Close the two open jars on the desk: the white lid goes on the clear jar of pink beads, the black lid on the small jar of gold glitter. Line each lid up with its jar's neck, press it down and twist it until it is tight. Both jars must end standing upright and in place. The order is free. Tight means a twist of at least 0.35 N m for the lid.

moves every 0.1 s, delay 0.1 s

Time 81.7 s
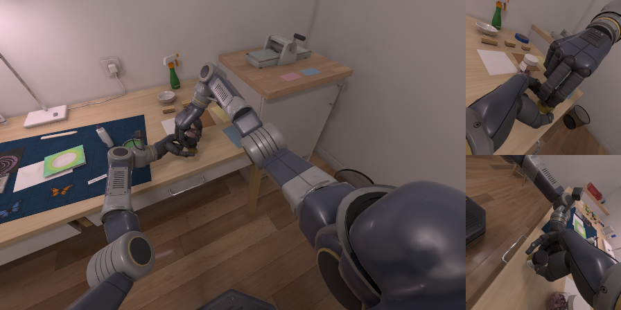C546 R460615379499600497417497445028t515526624i524570625m506568625r490543556l478542551e517579334 L458623379590542506507500400040t515482624i524427625m506427625r490460566l478461559e441604277

R500499498500510500500 L501499497500490500500t501482497i499507499m500507498r500500498l501499498
R501499498500519500500 L501500495500482500500t502469492i498512497m499511496r500500497
R501499498500524500500 L502499494500478500500t503467490i498515496m499514494r500500497l501499497
R501499498500525500500t503530489m500485494 L502499495500477500500t503467490i498517496m499517494r500500497e526523472
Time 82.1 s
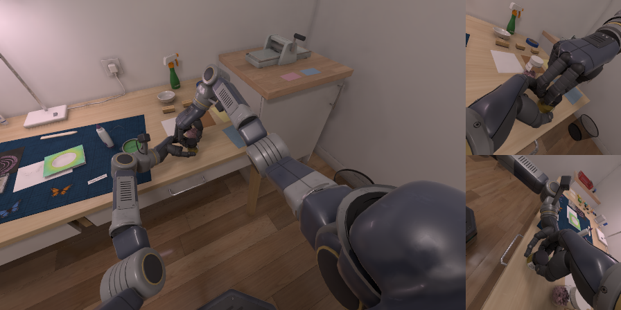C546 R460615379498600497407497462028t514526624i524569625m506569625r490543556l478542551e520585332 L459623378588542523526500403037t515480624i523428625m506427625r490460564l479460558e447611271

R500499499500525500500e514524491 L501500496500478500500r500500497l500500498e524518474
R500499499500525500500 L501500496500478500500r500500497l500500498e521515475
R500499499500524500500 L502500496500477500500t503467489r500500497l500500498e521511477
R500499498500524500500t505530489 L503499496501477500500e524506480
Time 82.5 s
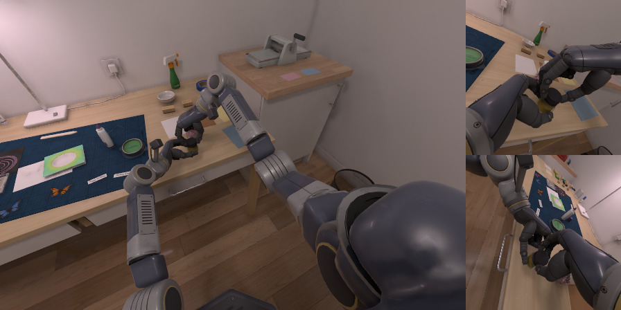C546 R460614379497600498400497500028t513526624i524569625m506569625r490543556l478542551e526597328 L458623378574543551557500418036t515480624i523429625m506428625r490460560l479460555e457620259

R501499498500525500500 L503499496501477500500i499517495r500499497l500499498
R501499499500524500500 L502499496500478500500
R500499499500522500500 L502498497500479500500e544484495
R500500499500521499500t506530489 L502499498500480500500r499499499l500499498
